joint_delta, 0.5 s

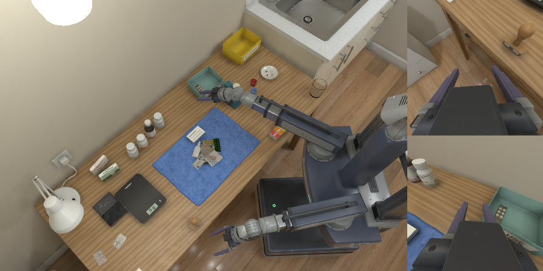R joints 34 51 51 20 -32 -22, 659 -525 84, 80 -32 -50, -38 -93 -2, 36. L joints 10 3 14 0 -48 0, 618 269 27, 66 12 -74, 17 -99 0, 80. Torso joints 464. Camera 677 565 1666, -2 -47 -88, -100 4 0

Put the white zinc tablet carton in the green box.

R503514514829210021529
